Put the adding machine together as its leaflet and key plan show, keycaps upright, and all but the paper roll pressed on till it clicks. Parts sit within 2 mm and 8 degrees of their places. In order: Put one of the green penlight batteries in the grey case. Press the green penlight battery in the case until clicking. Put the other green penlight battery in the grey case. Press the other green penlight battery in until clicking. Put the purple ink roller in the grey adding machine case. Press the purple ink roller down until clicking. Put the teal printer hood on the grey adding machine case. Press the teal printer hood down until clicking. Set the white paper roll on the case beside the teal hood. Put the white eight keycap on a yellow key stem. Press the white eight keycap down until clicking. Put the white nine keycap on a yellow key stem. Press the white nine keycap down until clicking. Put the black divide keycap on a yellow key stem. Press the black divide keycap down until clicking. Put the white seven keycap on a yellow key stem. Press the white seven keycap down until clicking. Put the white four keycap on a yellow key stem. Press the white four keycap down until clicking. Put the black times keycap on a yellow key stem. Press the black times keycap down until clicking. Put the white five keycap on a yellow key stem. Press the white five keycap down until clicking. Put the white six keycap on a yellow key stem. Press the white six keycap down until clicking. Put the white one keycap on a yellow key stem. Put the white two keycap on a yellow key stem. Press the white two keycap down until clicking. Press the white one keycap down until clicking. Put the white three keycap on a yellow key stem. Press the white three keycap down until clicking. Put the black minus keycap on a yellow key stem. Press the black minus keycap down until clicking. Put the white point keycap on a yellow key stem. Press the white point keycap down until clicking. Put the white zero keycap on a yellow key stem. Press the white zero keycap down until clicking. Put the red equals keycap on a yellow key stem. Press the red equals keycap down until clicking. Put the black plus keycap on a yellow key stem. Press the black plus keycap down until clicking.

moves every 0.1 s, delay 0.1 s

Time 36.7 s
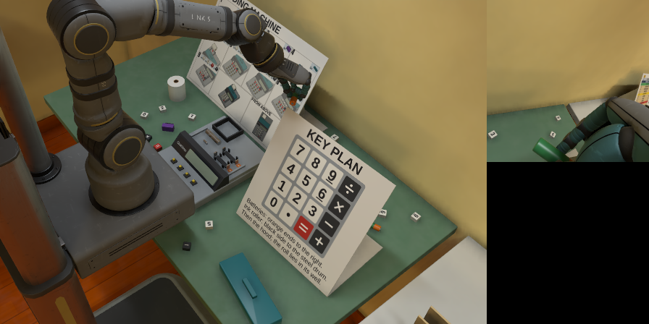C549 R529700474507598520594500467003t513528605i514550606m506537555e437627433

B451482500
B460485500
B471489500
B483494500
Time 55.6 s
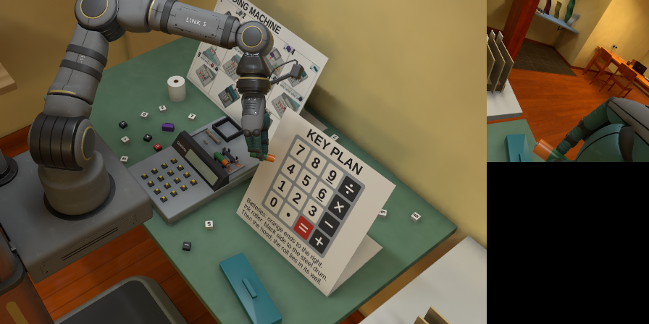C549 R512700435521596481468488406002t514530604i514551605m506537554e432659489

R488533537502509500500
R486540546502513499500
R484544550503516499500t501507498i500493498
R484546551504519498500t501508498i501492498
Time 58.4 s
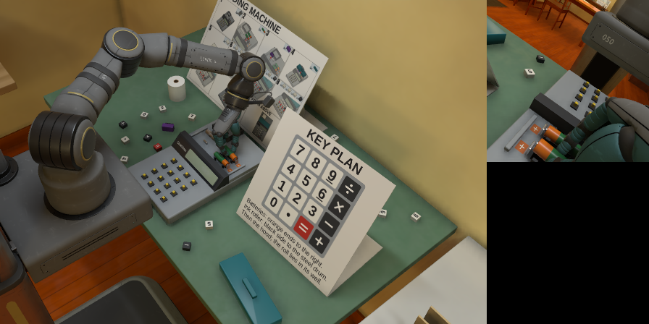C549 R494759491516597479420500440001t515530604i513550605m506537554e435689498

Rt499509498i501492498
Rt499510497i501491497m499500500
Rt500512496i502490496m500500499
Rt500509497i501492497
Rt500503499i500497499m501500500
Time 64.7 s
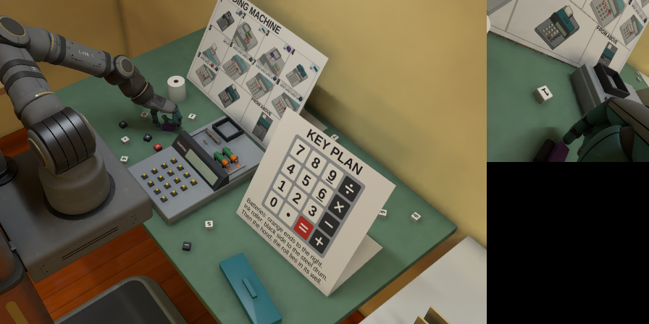C549 R451770524500600500599500484025t513513604i512565605m505536562e379673486

R501501500t500505500i500495500
Rt500504500i500495500
Rt500504500i500495500
Rt500501500i500498500
Rt501506499i501493499m500501499
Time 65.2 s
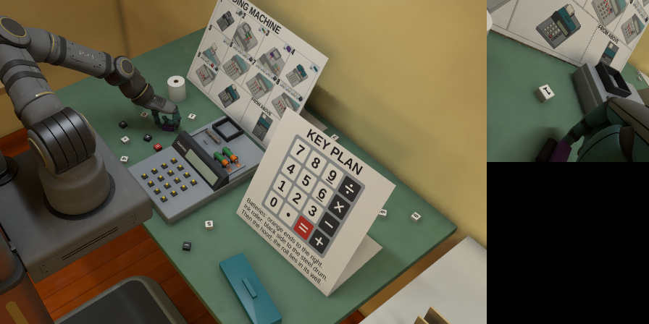C549 R451771525500600500599500484017t513519605i513560606m505536561e379674486

Rt501511497i502488497m501500497
Rt501513497i502486497
R501498499t501514496i502485496m500500497
R502491499500501500500t501514497m500500497
R505481497500502500500
R515466491500508500500m500500497
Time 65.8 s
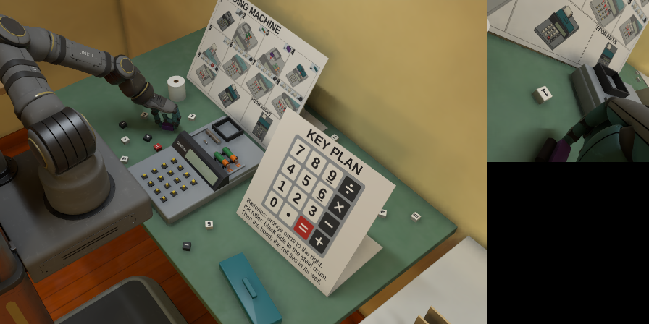C549 R451769524500600500599500484015t513520604i513559605m505536557e379673486

R527456483500517501500
R541458472500529501500
R550468463499539500500m500500498
R551485459499544500500
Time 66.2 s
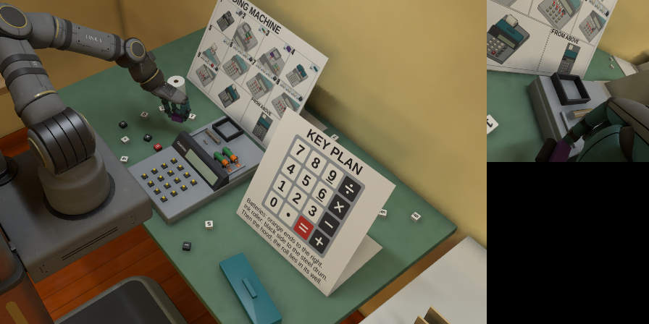C549 R461755517500600501592501460015t513520604i513559605m505536555e383666485

R545498460499542500500e533517525
R534507468500531500500
R523508478500518500500m500501499
R512506489
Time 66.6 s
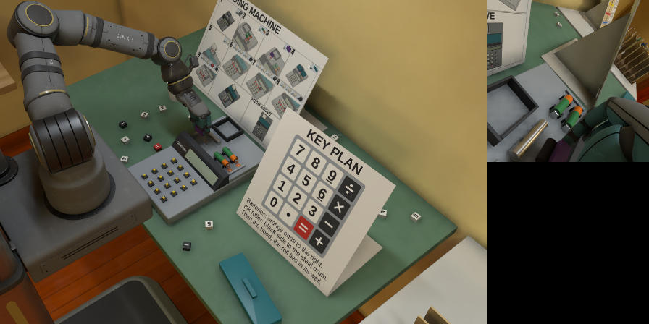C549 R476754504500600500564500423015t513520604i513559605m505536554e394670492

hold
hold
R501500499
hold
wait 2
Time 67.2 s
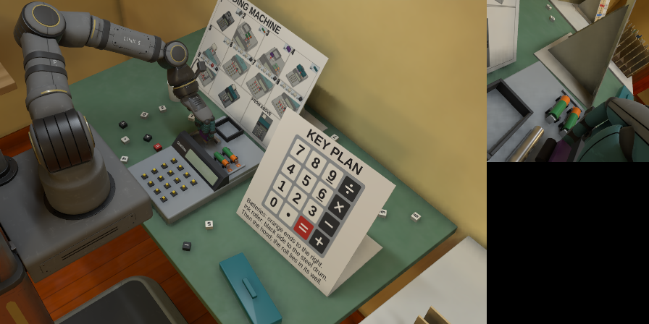C549 R478755503500600500561500421016t513520604i513559605m505537553e397671494

R500505499500501500500
R500511498500503500500
R501513498
R501510499
R501507500501500500500
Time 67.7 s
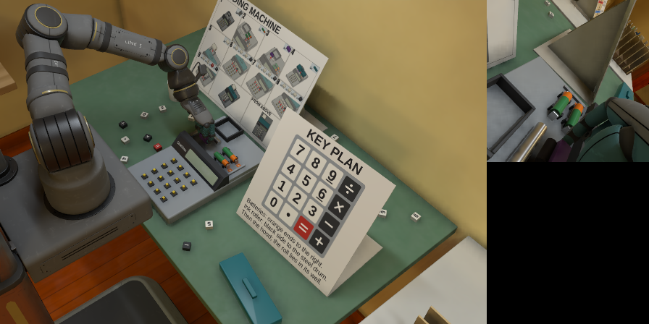C549 R478758502500600500559500419016t513520604i513559605m505537553e397673495

R501505500
hold
hold
hold
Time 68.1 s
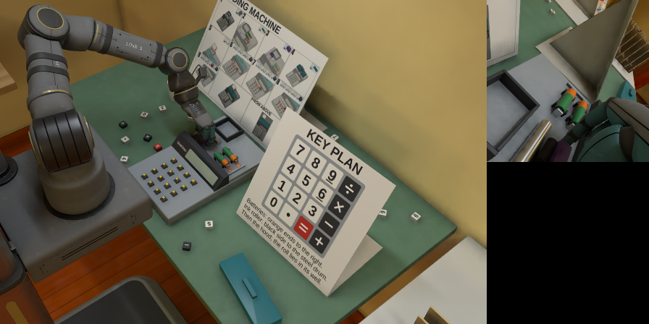C549 R478760502500600501559501419016t512520604i513559605m505537553e398673495

R501498499
R501493499
R501488500
R500486500t503514497
R500489499
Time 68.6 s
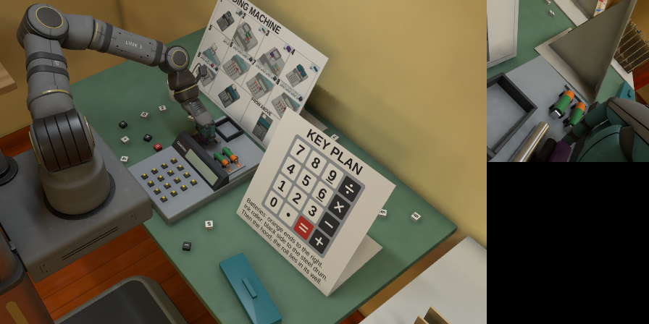C549 R478758502500600501559501419016t512519604i513559605m505537553e397672495

hold
hold
R501500500
hold
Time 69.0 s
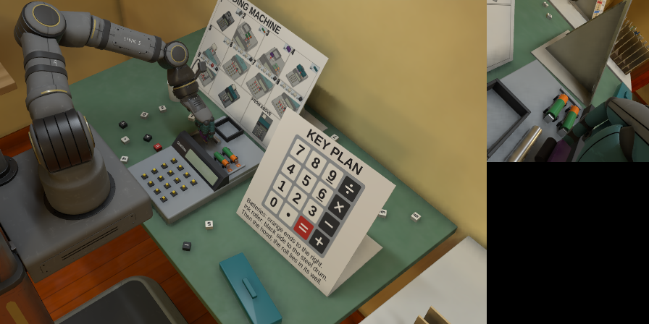C549 R478755502500600501559501419016t514519605i513559605m505537553e397671494

R501501500
R501506499499497500500
R501511499499495500500
R501512499t500514497i501487497
R501510499
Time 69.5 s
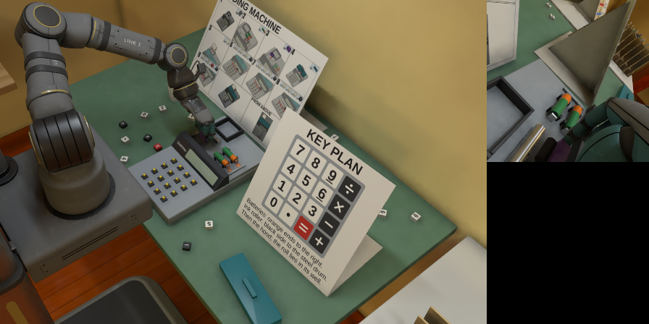C549 R478757502500600500561500421016t514519605i513559605m505537553e397672494

R500507500
R500505500
R501504499
hold
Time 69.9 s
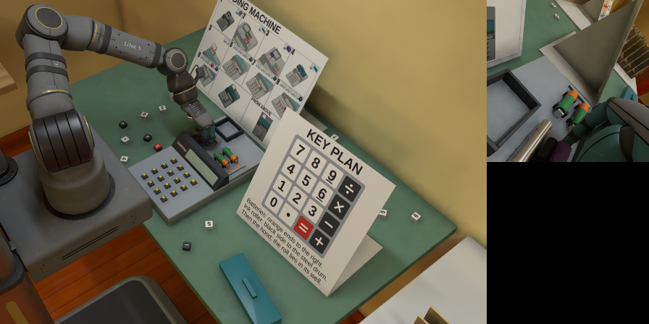C549 R478760502500600500563500422016t514520605i512559605m505537553e397673495

R501503499
hold
hold
R501498499
R501494499
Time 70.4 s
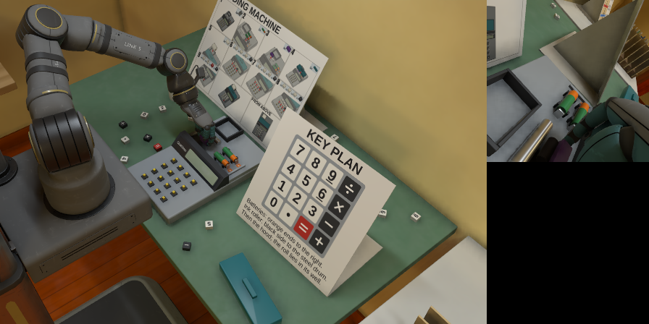C549 R478760502500600500563500422016t513520605i512559605m505537553e397673495

R501489499
R501485500
R501488500
hold
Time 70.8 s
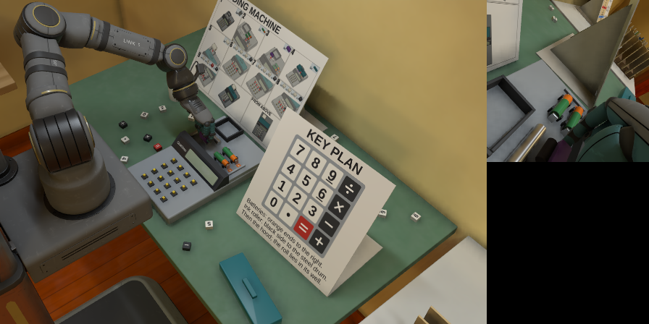C549 R478756502500600500563500422016t513520605i512559605m505537553e397671494

hold
hold
R500506499500499500500
R500512500t499514496i502486496
R501513500499499499500
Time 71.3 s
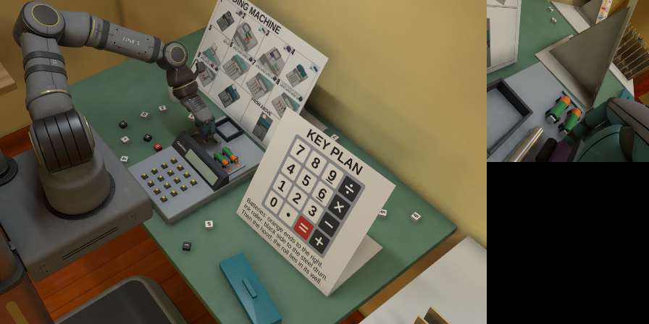C549 R478756502500600500563500422016t513520605i512559605m505537553e396671494

R501511500
R501508499500500500500
R501505499
hold
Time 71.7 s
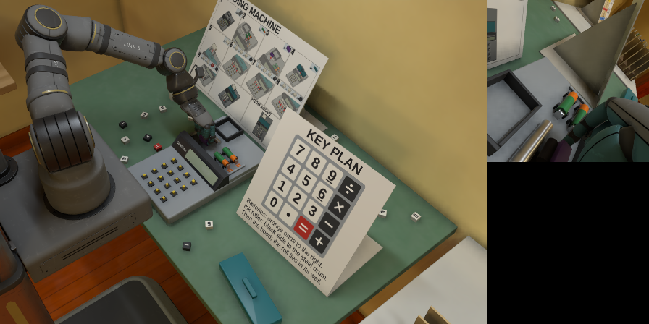C549 R478760502501600499563499423016t512520604i512559605m505537553e397673495

hold
R500501499
hold
hold
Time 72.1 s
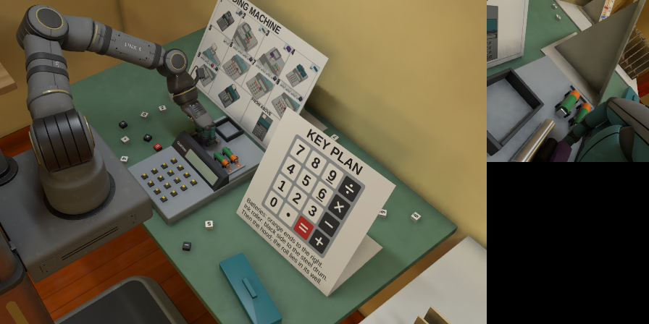C549 R478761502501600499563499423016t512519604i512558605m505537553e397673495

Rt500507499i501493499
Rt499500500i500499500
Rt500499500i500501500
Rt500498500i500501500
Rt500498500i500502500
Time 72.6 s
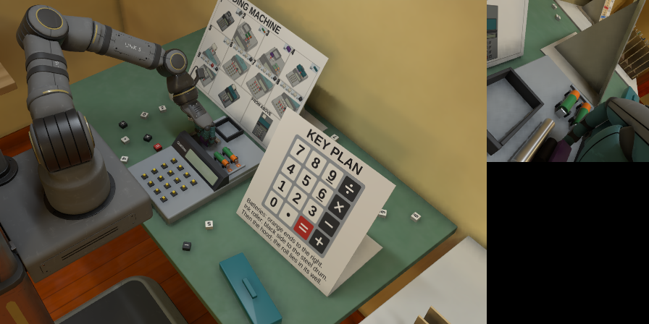C549 R478761502501600499563499423018t513518604i512560605m505537553e397674495

Rt499497500i500503500
Ri500503500
Rt500498500m500499503
Ri500502500m500499506
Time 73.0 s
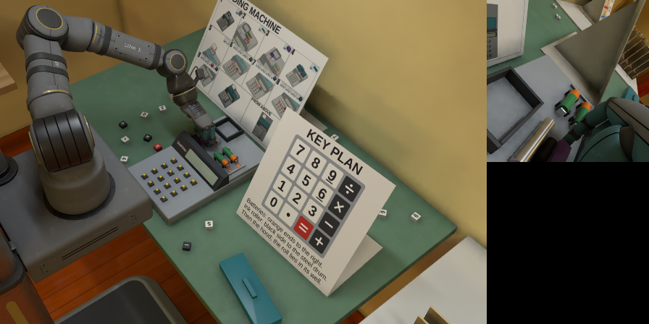C549 R478761502501600499563499423022t512515604i512563605m505537553e397674495

Rm500499507
R501495500
R500488501m500500504
R496485506
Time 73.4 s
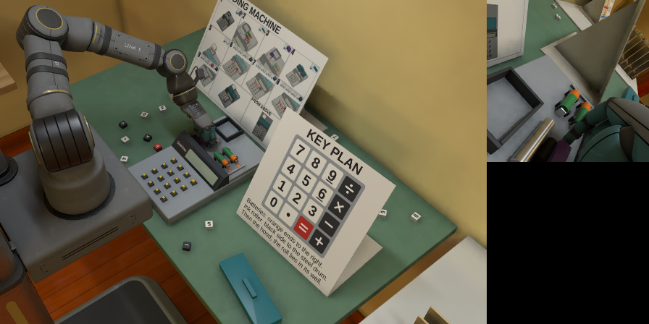C549 R478760502501600499563499423023t513514604i512564605m505536559e397673495

R489489515
R487497517501500501500
R491504512
R497509504
